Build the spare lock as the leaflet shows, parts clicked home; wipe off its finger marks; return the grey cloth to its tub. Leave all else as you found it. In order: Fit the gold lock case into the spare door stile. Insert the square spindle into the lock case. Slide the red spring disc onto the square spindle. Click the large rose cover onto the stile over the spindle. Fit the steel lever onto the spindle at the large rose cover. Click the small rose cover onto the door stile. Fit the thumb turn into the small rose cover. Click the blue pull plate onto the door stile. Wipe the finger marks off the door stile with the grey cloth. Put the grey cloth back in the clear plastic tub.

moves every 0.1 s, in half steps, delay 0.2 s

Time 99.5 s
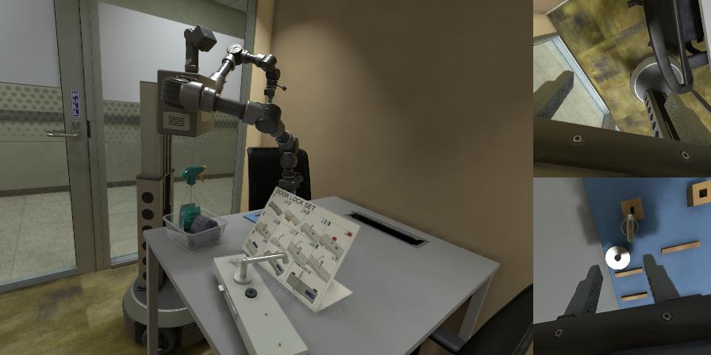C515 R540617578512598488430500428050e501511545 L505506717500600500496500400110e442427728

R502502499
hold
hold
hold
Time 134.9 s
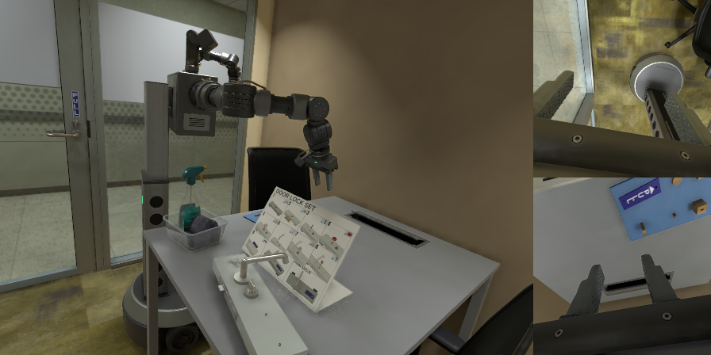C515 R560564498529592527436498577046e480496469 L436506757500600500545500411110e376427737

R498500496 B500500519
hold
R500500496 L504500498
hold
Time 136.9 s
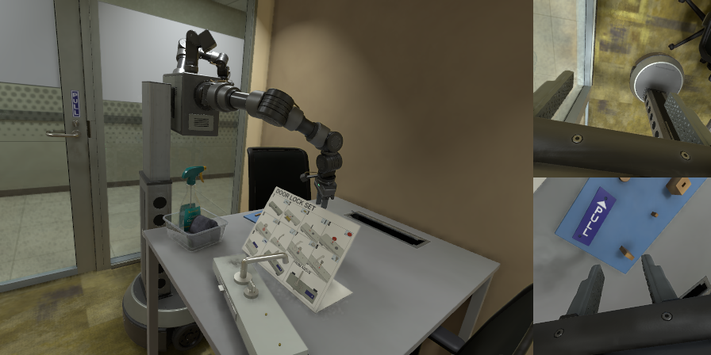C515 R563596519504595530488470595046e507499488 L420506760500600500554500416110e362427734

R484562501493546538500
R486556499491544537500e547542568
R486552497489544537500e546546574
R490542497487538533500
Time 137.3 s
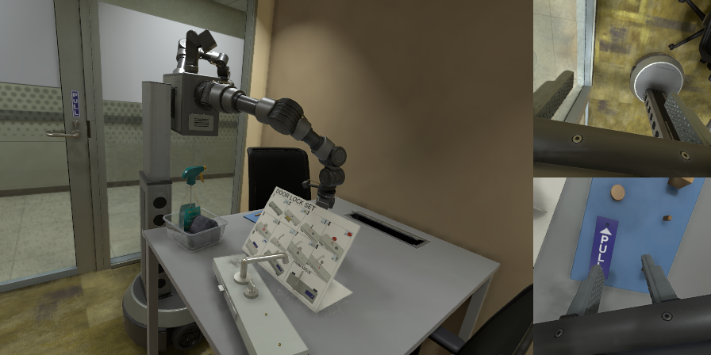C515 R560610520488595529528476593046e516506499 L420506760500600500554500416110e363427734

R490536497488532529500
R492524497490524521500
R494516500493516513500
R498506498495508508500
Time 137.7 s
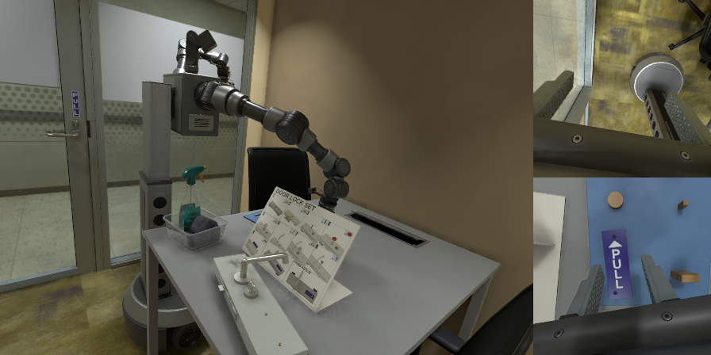C515 R558619519472592527556493582046e525517515 L420506760500600500554500416110e363427734

R498502500
hold
R500500500
hold
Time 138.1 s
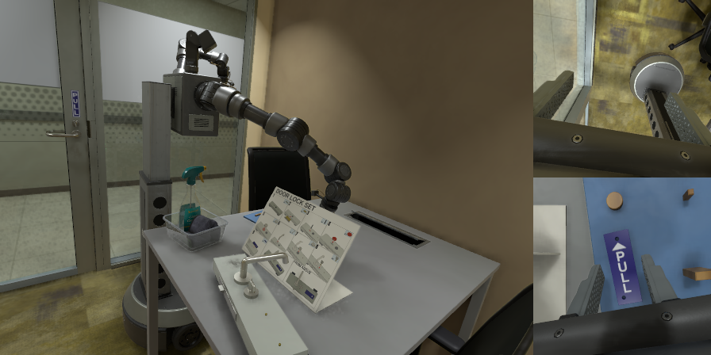C515 R557621519468591526563500578046e526522522 L420506760500600500554500416110e363427734

R500508500
R498518498
R496530496
R496538496500502498500
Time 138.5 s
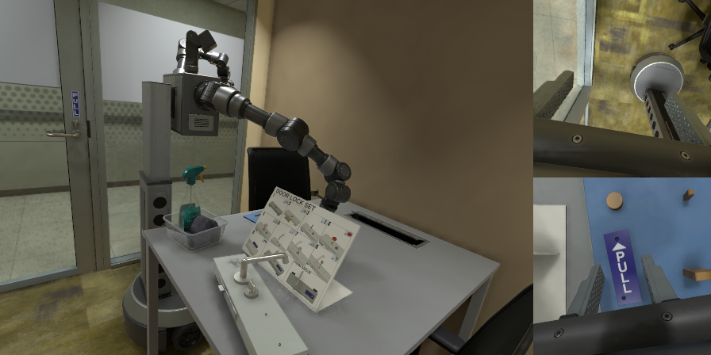C515 R557622519468591526563500578046e526522522 L420506760500600500554500416110e363427734

R498536498
R500530498
R500522500
R500518500
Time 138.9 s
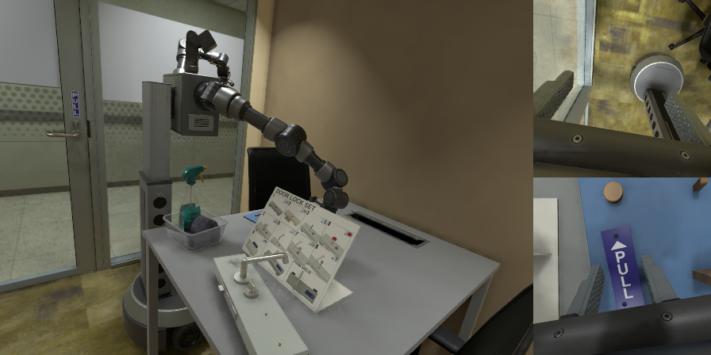C515 R556629518469591526563500577046e525529525 L420506760500600500554500416110e363427734

R500510500
hold
hold
R500500498
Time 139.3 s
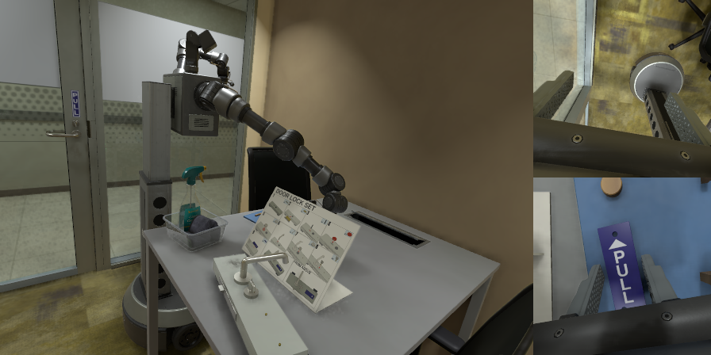C515 R556633518469591526563500577046e524534527 L420506760500600500554500416110e363427734

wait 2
R500500500500500500460
R500500500500500500460
R500500500500500500460
R500500500500500500460
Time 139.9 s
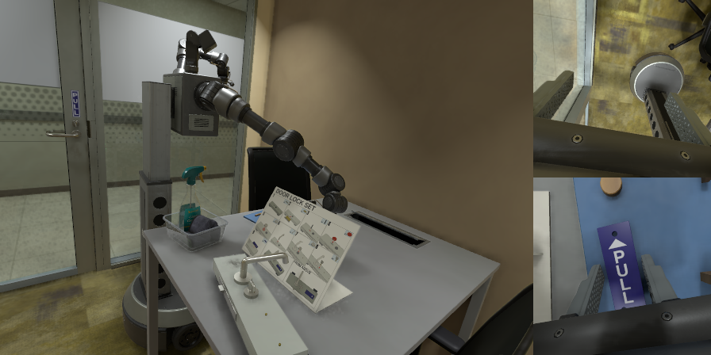C515 R556633518469591526563499577046e524534527 L420506760500600500554500416110e363427734

R500498500500500500490
R500498500500500500490
R500496500500500500490
R500486500
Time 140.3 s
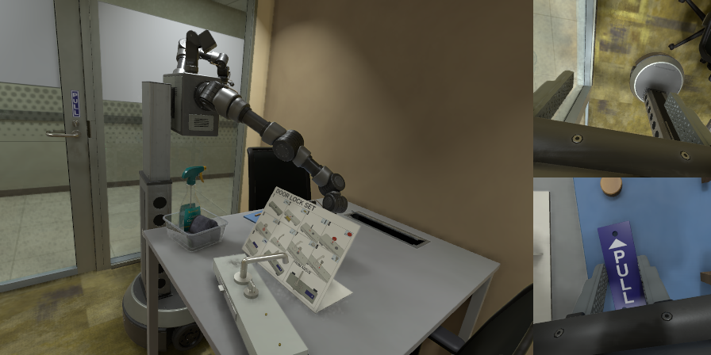C515 R556633518469591526563499577037e524534527 L420506760500600500554500416110e363427734

R500472498500498500500
R504460494498490494500
R511454489499482488500
R518452481500468480500
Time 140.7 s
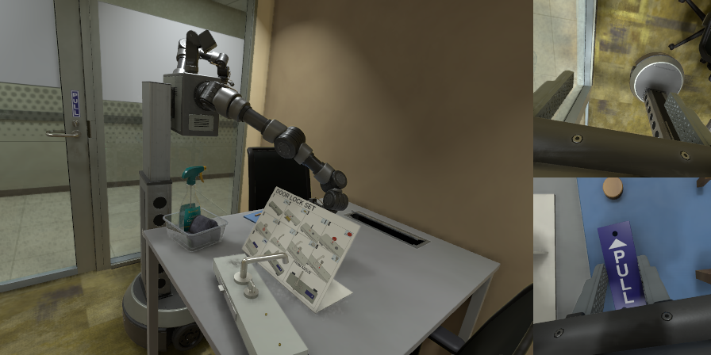C515 R557629518469592525562499578037e525531526 L420506760500600500554500416110e363427734

R522452476498458474500
R524452472496452472500
R524452470496450474500
R524452470496446478500
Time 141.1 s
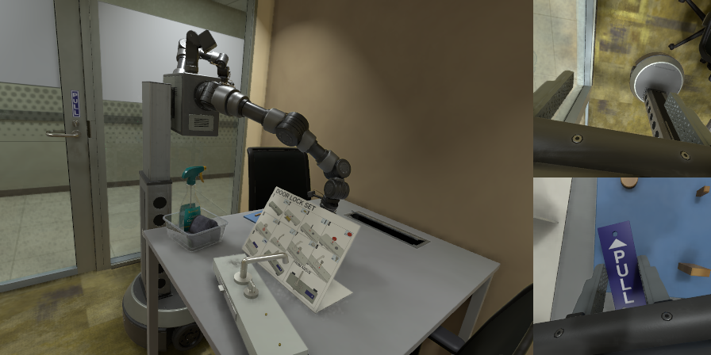C515 R561619514479596518541492591037e524517514 L420506760500600500554500416110e363427734

R524454472494446479500
R524454472493446481500
R523454470493446481500
R521454468493446483500
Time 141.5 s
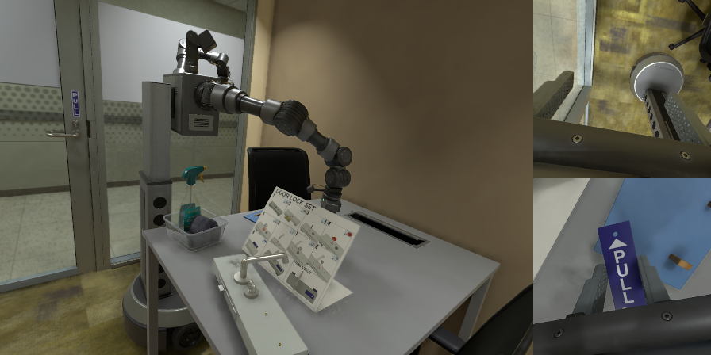C515 R566610508490599508502492600037e521506505 L420506760500600500554500416110e363427734

R519454469491446485500
R521454470489444489500
R521456468489444491500
R521456468491444491500
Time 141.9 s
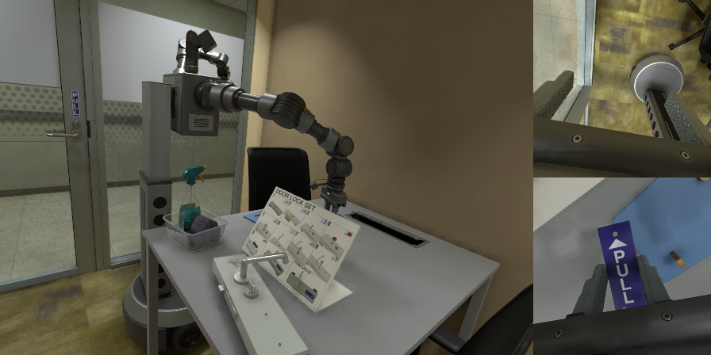C515 R570600501500600501463499593037e517500499 L420506760500600500554500416110e363427734

R519456465489444493500
R519456465489444493500
R519456465486444495500
R517458463486444497500
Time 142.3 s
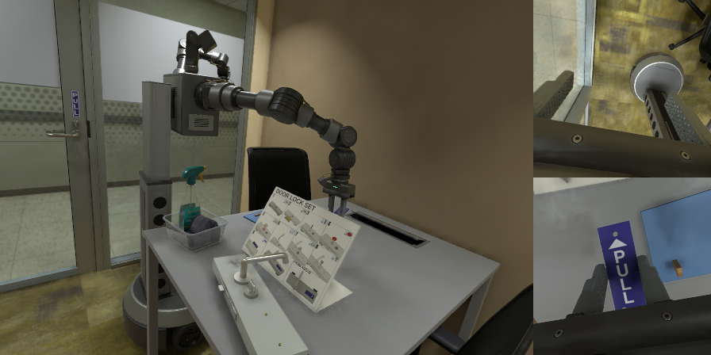C515 R574591494506600494430509571037e514496496 L420506760500600500554500416110e363427734

R519458463486444497500
R519458459486444499500
R521458458484444499500
R522458456482444499500
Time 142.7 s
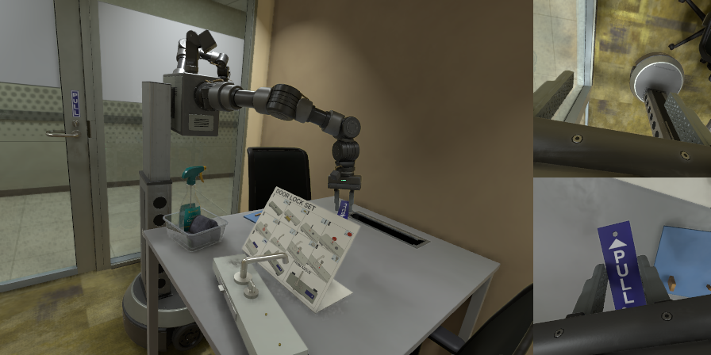C515 R578582487512599489408516537037e512494494 L420506760500600500554500416110e363427734

R522458456482444499500
R522456452480444500500
R522458450480446500500
R524458448478446500500
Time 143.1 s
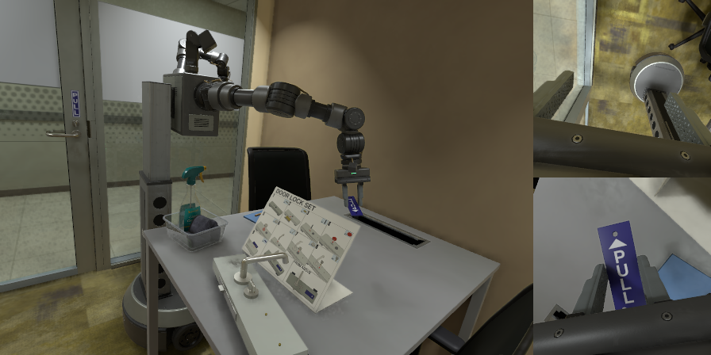C515 R583573477519597484402518496037e511492492 L420506760500600500554500416110e363427734

R524458446478448500500
R524464448478454498500
R522470456480462498500
R515478467484474499500
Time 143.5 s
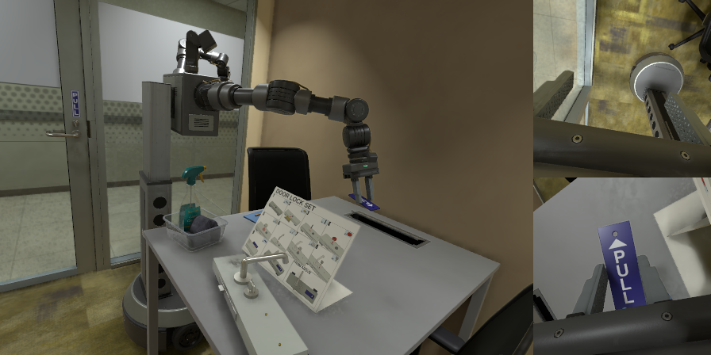C515 R587565467525594478410514458037e511490492 L420506760500600500554500416110e363427734

R510484479490484499500
R505492488494492500500
hold
hold
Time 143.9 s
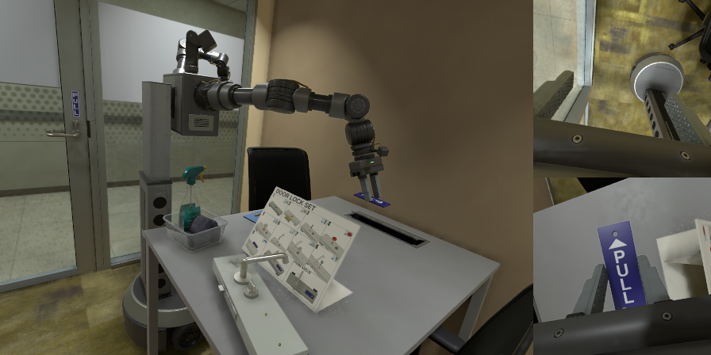C515 R590561460530592473419510442037e511489492 L420506760500600500554500416110e363427734

hold
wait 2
B500500492
B500500477
R498500498 L502500498 B500500459
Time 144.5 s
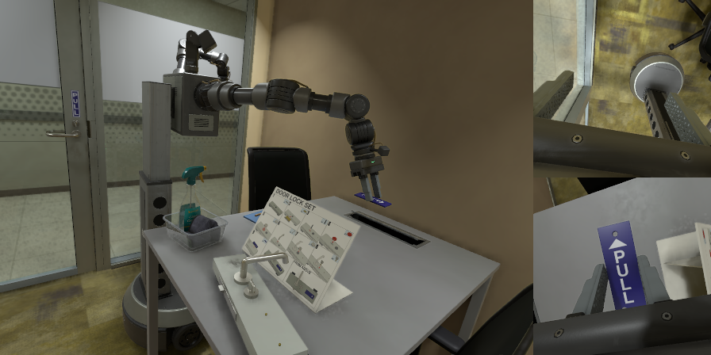C515 R590561460530591473419510442037e511489492 L420506760500600500554500416110e363427734

R498502494 L504498496 B500500445
R498504492 B500500436
L502498496 B500500430
R498500498 B500500428
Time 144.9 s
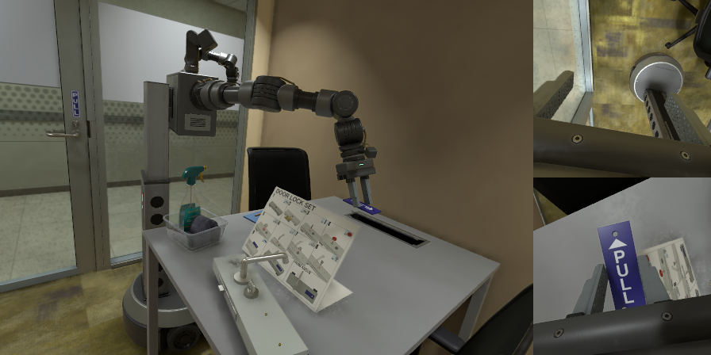C515 R571560437527591469413510452037e499489481 L440506756500600500543500410110e376427736

B500500430
B500500438
B500500449
R501498502 L499500502 B500500463
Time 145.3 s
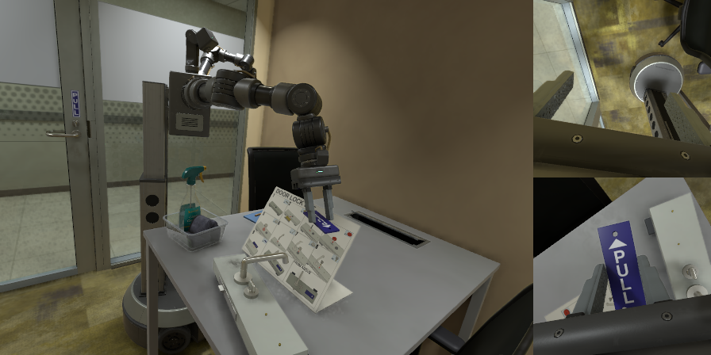C515 R533561403520591465405510471037e471489462 L470506742500600500524500403110e404427737

R503498503 B500500480
R504498505
R505496507 L498502505
L498502505
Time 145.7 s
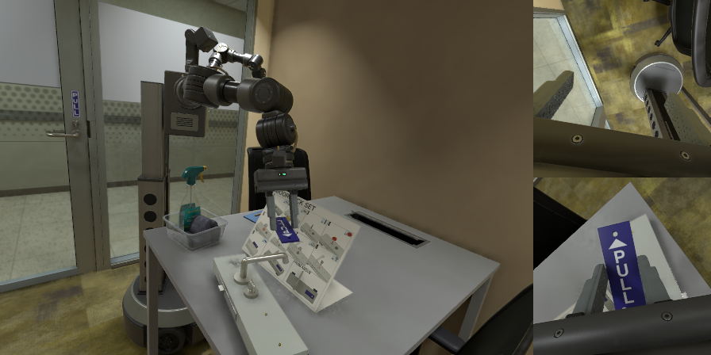C515 R514561391517591463403510480037e454489454 L482506735500600500515500401110e419427735

hold
hold
hold
hold
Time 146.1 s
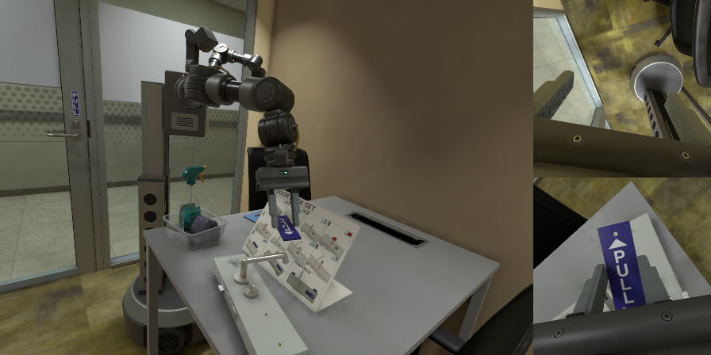C515 R514560393517591463403510480037e455489454 L482506736500600500515500401110e418427735

hold
hold
R500502500 L500504500
R500512500e500512500 L500512500e500512500
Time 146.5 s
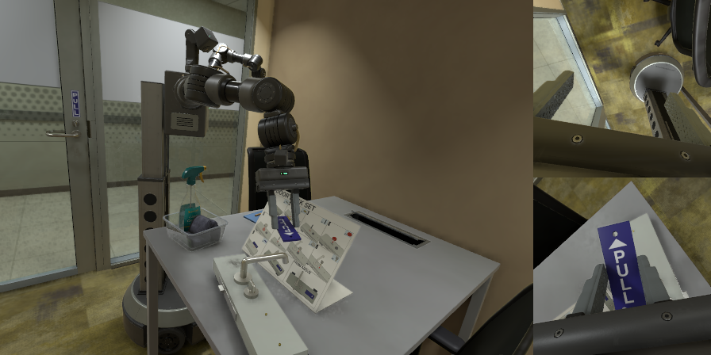C515 R514561392517591463403510480037e455489454 L482506735500600500515500401110e418427735

R500526500e500526500 L500524500e500526500
R498538501e498540501 L500538500e500538500
R500548500e500544500 L500548500e501544502
R500552500e500546500 L498554501e501548504
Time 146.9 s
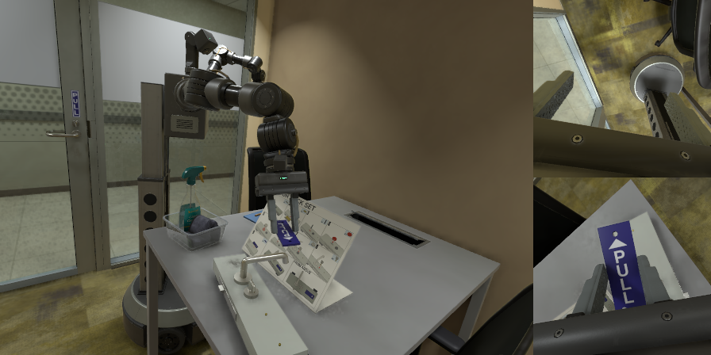C515 R514564392517591463403510480037e455492454 L482509735500600500515500401110e418430735

R501550502e500546500 L498550501e501548504
R501544502e500544500 L500544500e501544502
R500538500e500542500 L500540500e499540498
R500538500e500542500 L500540500e499542498
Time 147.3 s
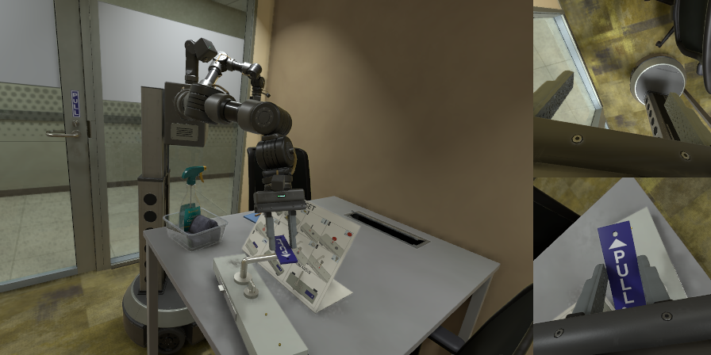C515 R514575392517591463402510480037e455501454 L482520735500600500515500401110e418439736

R500544500e500544500 L500544500e500544500
R500544500e500544500 L500544500e501544502
R500540500e500540500 L501540502e500540500
R498540501e500540500 L501540502e500540500
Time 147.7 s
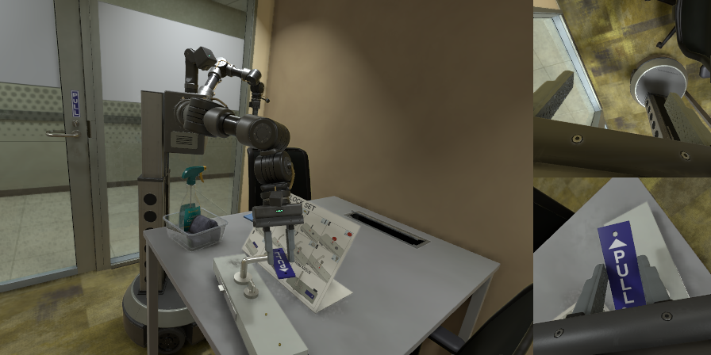C515 R514584392517591463402510480037e455510454 L482529735500600500515500401110e418448736

R500538500e500540500 L498538501e499540498
R500540500e500542500 L497542499e500542500
R500540500e500542500 L500540500e499542498
R498536501e498540501 L500536500e499540496
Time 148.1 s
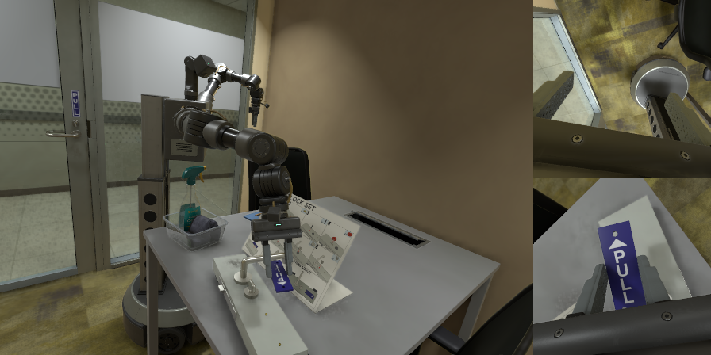C515 R515592392517591463403510480037e455519454 L482537735500600500515500401110e418457736

R500524500e500534500 L500524500e498532494
L498512501e499518496
R500502500
hold
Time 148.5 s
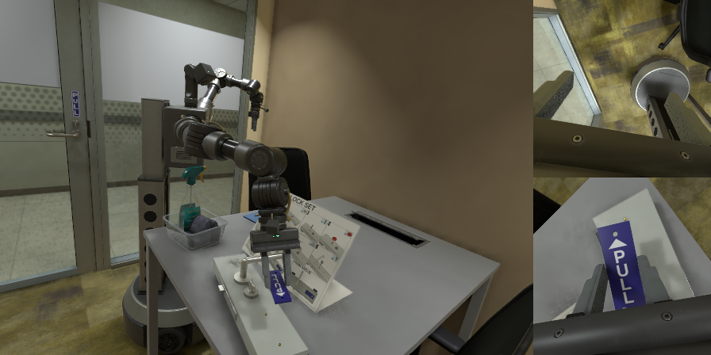C515 R514598392517591463403510480037e455527454 L482544735500600500515500401110e418465735

hold
hold
R498508494499496503500
R497518486498490505500
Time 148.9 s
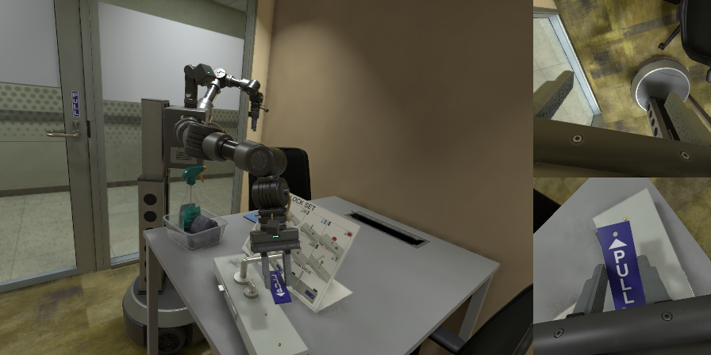C515 R515598392517591463403510480037e455527454 L481544735500600500515500401110e418465735

R497532473498484507500
R496546465496478508500
R496558465494476508500
R496564470496480508500e544552523
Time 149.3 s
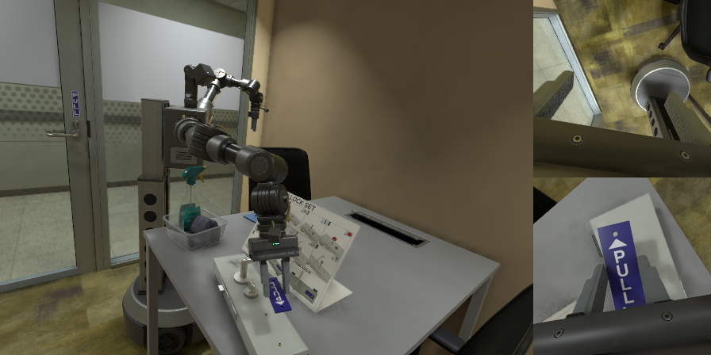C515 R514603389516592463404506472037e458528455 L481544735500600500515500401110e418465735

R496554478498488505500e540552522 L500500500
R498540488499492503500e524540515
R499518496
hold
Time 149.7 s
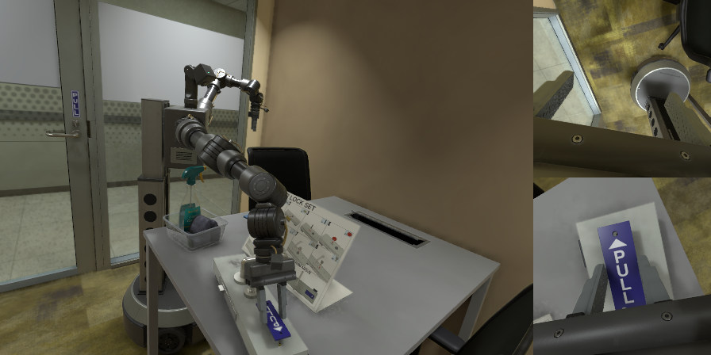C515 R513615383516592463408500460037e467538460 L482544735500600500515500401110e418465735

hold
hold
R502508499499500503500
R502516499
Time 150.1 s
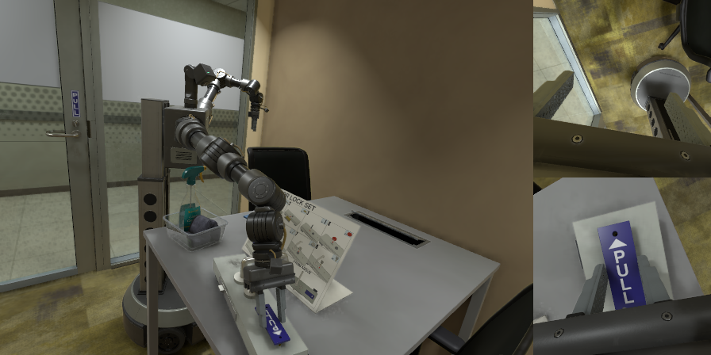C515 R513616383517591463409501459037e467540460 L481544735500600500515500401110e418465735

R502518499
R497516499
R499518498
R501518497
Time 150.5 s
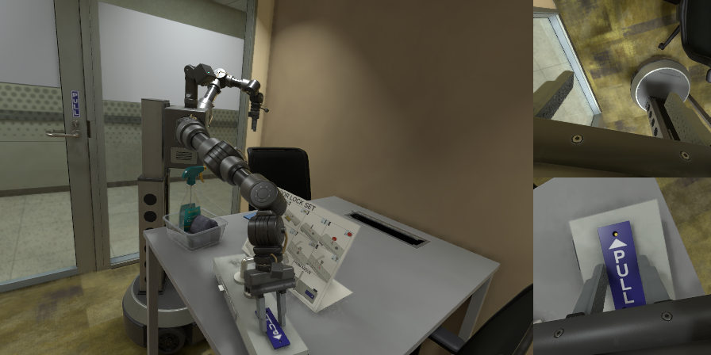C515 R513619383516591463409499459037e469542462 L482544735500600500515500401110e418465735

R501524497
R502530495
R502530495
R502530495
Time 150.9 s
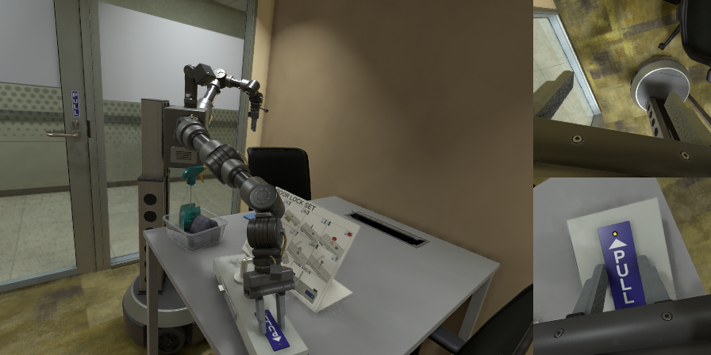C515 R513620383516591462409500460037e471545463 L481544737500600500515499401110e418465735

hold
hold
R501520497
R502510499
R500502500
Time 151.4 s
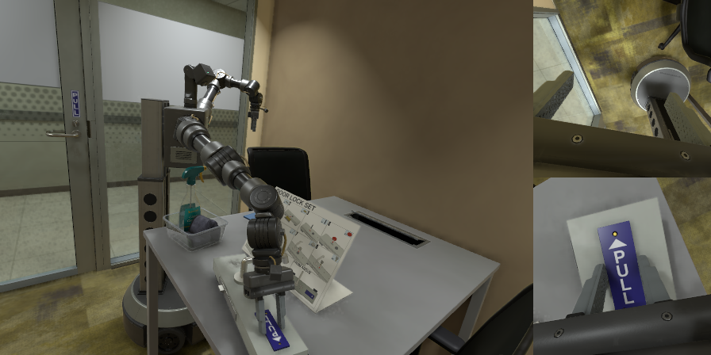C515 R513620383517591462409500460037e472547464 L481545737500600499515499401110e418465735

R500498500
R500496500
hold
hold
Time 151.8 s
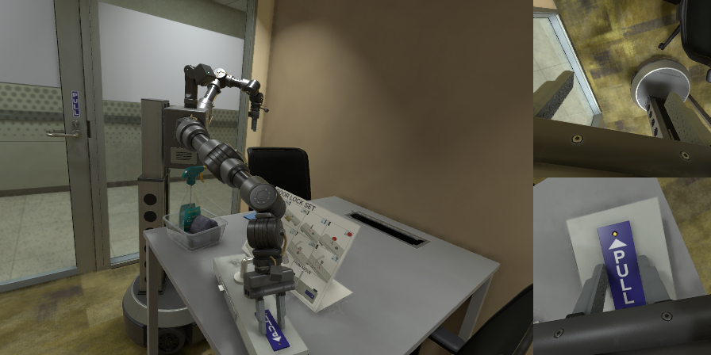C515 R513620383516592463409500460037e470544462 L482544735500600500515500401110e418465735

R500496500500500500510
R500496500500500500509
hold
hold
R499494503
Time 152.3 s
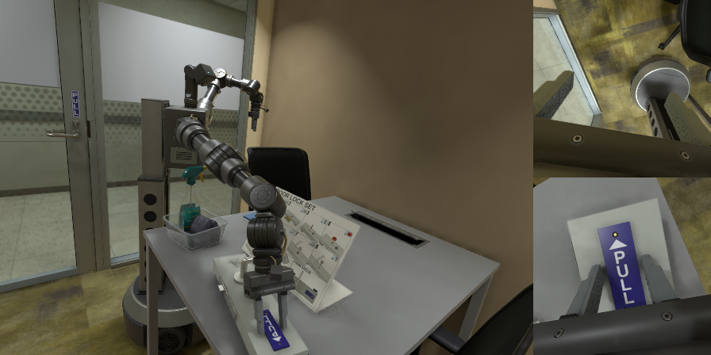C515 R513620382516592463409500459046e470544462 L482544735500600500515500401110e418465735

R497482503
R497464510498500501514
R500446517
R501444521
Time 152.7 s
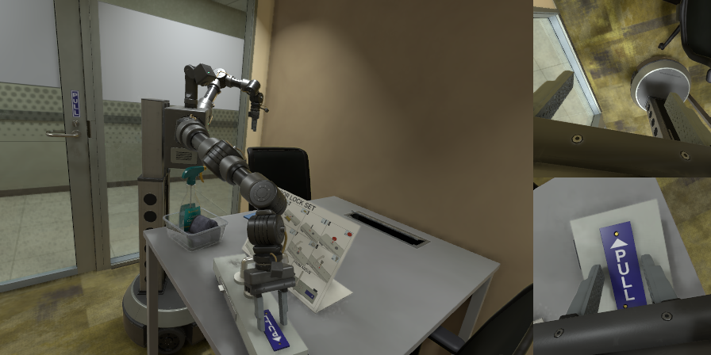C515 R513617383516592463409500460046e469542461 L482544735500600500515500401110e418465735

R500456519
R502474512
R502490506
hold
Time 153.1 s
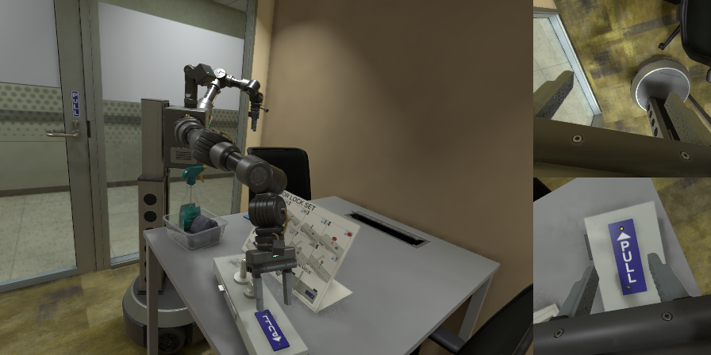C515 R513607387516591462409499459060e461533457 L481544736500600500515500401110e418465735

hold
hold
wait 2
B500500494
B500500484
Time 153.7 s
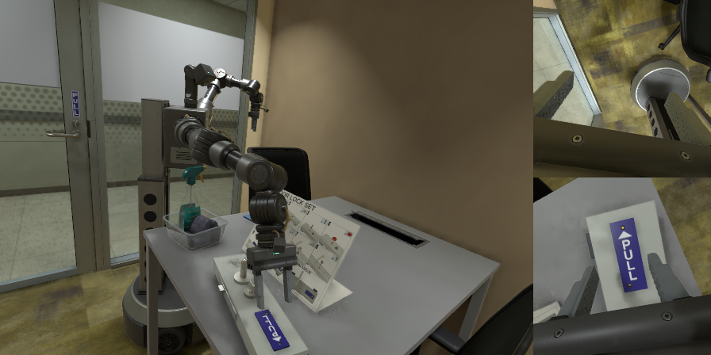C515 R513607387516591462409499460060e461532456 L482544735500600500515500401110e418465735

B500500470
R497502497 L501500497 B500500459
R496502495 B500500448
R497500497 L503498497 B500500439
